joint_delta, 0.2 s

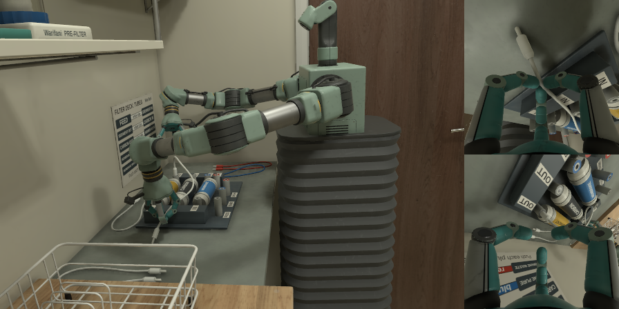R joints 75 31 -60 60 136 -112 -30, 609 -168 163, -9 54 -84, -4 84 55, 33, tips 0 -24 133, 21 12 133, -21 12 132. L joints 83 39 -98 73 -106 89 -15, 564 251 50, -9 -19 -98, 94 -35 -2, 7, tips 0 11 133, 10 -6 133, -9 -6 133. Torso joints 444. Base. Camera 269 1345 552, 7 -96 -27, -100 -5 -6

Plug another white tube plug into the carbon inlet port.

R500500500499500500500500t500499500i500500500m500500500 L499499500498500499500493t500496498i495503496m504503497 B500500500
